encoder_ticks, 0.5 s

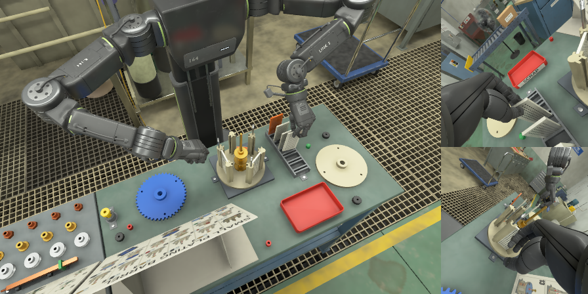R joints 80 70 -91 116 114 -56 -54, 411 -197 153, 0 4 -100, 1 100 4, 17, tips 13 24 104, 20 54 106, 5 54 105, -8 34 55, -18 33 50. L joints 99 48 -115 129 44 -69 92, 467 134 142, 0 0 -100, -100 4 0, 2, tips 12 -31 105, 20 -44 106, 5 -46 105, -8 -34 52, -18 -33 47. Torso joints 770. Base. Camera 837 -281 824, -53 21 -82, 44 90 -6
2961,2846,1018,3369,3342,1409,1431,17,13,24,104,20,54,106,5,54,105,-8,34,55,-18,33,50,3171,2589,744,3513,2547,1261,3097,2,12,-31,105,20,-44,106,5,-46,105,-8,-34,52,-18,-33,47,770,0,0,2048

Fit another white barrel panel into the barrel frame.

2961,2847,1018,3369,3342,1409,1431,17,13,24,104,20,55,106,5,54,105,-8,34,56,-18,33,50,3491,2516,732,3551,2874,1187,3177,0,14,-36,103,20,-43,105,5,-45,105,-8,-35,51,-17,-33,47,770,0,0,2048
